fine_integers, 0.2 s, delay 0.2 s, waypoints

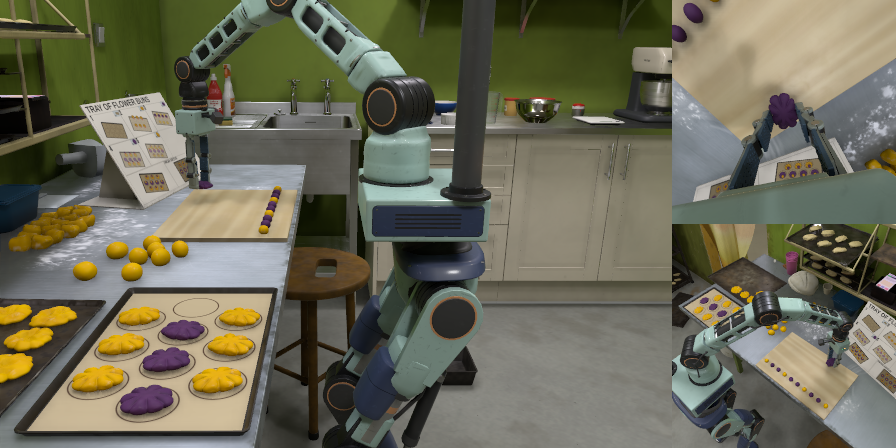R 506 -370 74, 0 -1 -100, 37 93 -1, 41. Base. Camera 168 1157 419, -1 -96 -29, -100 1 1
50632,-37048,7395,5948,30844,-91,4072,0,0,0

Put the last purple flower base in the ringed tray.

49725,-30035,9395,5938,30812,-115,4130,-4,69,6
